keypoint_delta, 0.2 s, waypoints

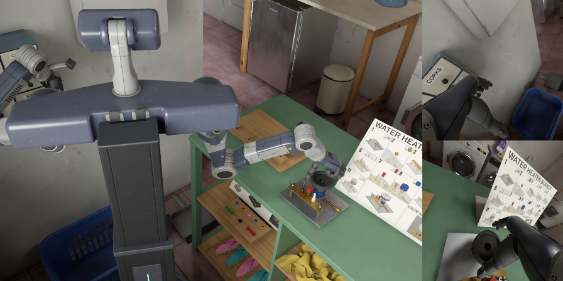R 423 988 1011, 0 100 4, 99 0 15, 96, tips 15 -11 123, 24 105 124, 6 104 125, -10 41 64, -22 40 58. L -520 764 1153, 0 100 0, 18 0 -98, 96, tips 15 12 123, 21 -106 124, 4 -106 125, -13 -107 122, -28 -102 104. Base. Camera 1102, 1 64 77, 100 -2 0

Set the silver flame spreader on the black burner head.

R495487530508501498490501498t500510501i500490501m501492500r500499502l501499502 L500500500t500500500l500497498 B500500500
